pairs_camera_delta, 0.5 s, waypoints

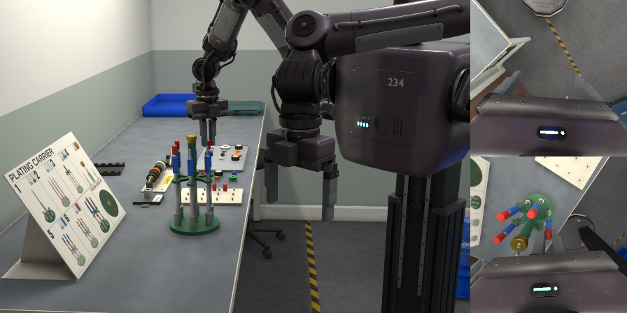R -77 -42 1607, 1 96 28, 88 -14 46, 13. L 107 80 948, 2 96 28, 70 19 -69, 110. Base. Camera 659, -1 -96 -28

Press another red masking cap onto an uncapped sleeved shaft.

R: position x=+1 y=+13 z=+4 rotation rx=+0.1 ry=+0.0 rz=+0.0 grip=-13 | L: position x=+1 y=+1 z=-1
